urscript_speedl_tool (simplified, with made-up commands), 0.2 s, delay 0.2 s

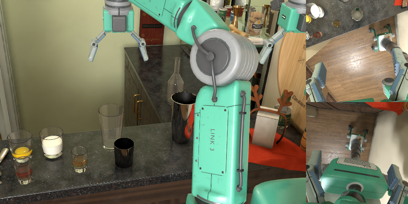R 333 325 797, 0 100 1, 99 0 13, 116. L -72 365 865, 0 100 0, 99 0 13, 116. Base. Camera 772, 2 49 87, 100 -4 0

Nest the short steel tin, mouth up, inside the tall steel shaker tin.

right: speedl(in_tool([0.018, -0.001, 0.003, -0.01, -0.01, 0.00]), a=5)
right: rq_move(0)
left: speedl(in_tool([0.015, -0.003, 0.005, -0.01, -0.01, 0.00]), a=5)
left: rq_move(0)
set_base([0.145, 0.000, 0.00])
